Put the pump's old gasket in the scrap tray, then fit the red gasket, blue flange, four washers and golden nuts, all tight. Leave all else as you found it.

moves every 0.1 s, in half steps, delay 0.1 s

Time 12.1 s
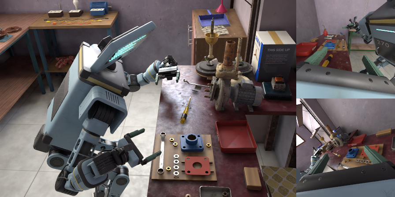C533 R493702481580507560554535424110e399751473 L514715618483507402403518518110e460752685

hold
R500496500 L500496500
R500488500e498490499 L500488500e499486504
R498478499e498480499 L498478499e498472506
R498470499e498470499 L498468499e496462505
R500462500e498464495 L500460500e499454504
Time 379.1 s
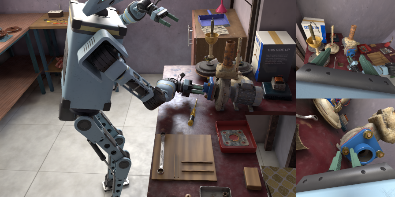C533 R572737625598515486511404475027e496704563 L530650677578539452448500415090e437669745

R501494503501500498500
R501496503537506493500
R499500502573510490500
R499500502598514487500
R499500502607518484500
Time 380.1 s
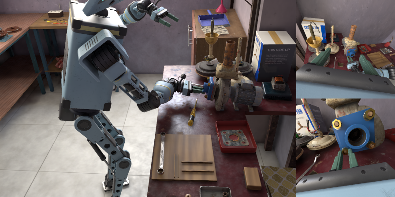C533 R572737626598516487485514402018e487710565 L530650677578539452448500415090e437669745

R501496498610520483500
R500496496607520484500e486506507
R500496496607520484500
R500498496608520483500
R498498493605520484500
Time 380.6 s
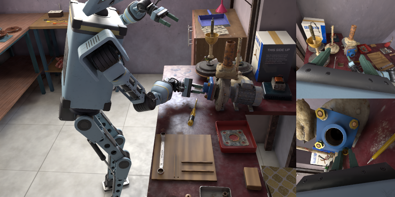C533 R572736627598515488482592465018e482712567 L530650677578539452448500415090e437669745

R498498493598518487500
R498500493570514491500
R498502493535508494510
R498502493488500502509
R497502497450492508500
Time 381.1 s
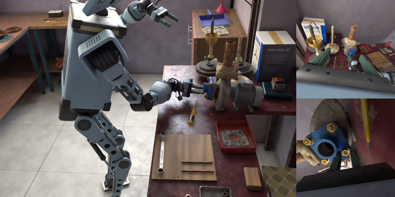C533 R572736626598515487486599506027e480713568 L530650677578539452448500415090e437669745

R500502500418488513500
R500502500398484513500
R500500500391484515500e525492491
R500502500390484517500
R501500498390482517500
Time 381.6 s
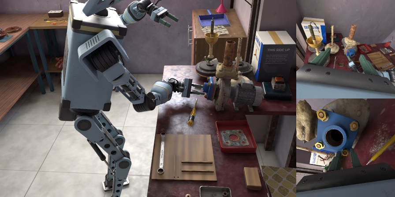C533 R572736626598515486480567429027e485712566 L530650677578539452448500415090e437670745

R501500498390482517500
R500500500391482515500
R500500500391484515500
R501500498390484517500
R501500498392482517500
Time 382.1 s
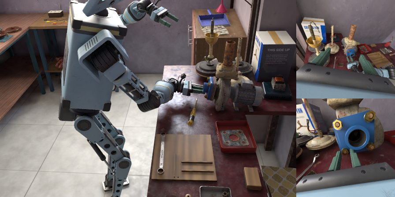C533 R572737625598515486491471405027e490709564 L530650677578539452448500415090e437670745

R500498500392482517500e526482493
R500496500391482515500
R502494501395482514500
R500498500406486514500
R500498500441490507500
